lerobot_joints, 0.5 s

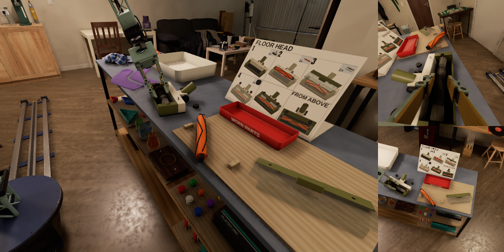R joints -2 59 100 -72 53 -4, 822 -234 48, 0 -76 -65, -93 24 -29, 43. Torso joints 143. Base. Camera 486 -966 391, 47 68 -56, 83 -56 1
{"j1.pos": -1.7, "j2.pos": 58.9, "j3.pos": 100.0, "j4.pos": -71.8, "j5.pos": 53.5, "j6.pos": -4.3, "grip.pos": 24, "t1.pos": 143.1, "forward.pos": 0.0, "left.pos": 0.0, "turn_left.pos": 0.0}

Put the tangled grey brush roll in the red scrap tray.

{"j1.pos": -1.7, "j2.pos": 58.9, "j3.pos": 100.0, "j4.pos": -71.7, "j5.pos": 53.5, "j6.pos": -4.3, "grip.pos": 11, "t1.pos": 143.1, "forward.pos": 0.0, "left.pos": 0.0, "turn_left.pos": 0.0}
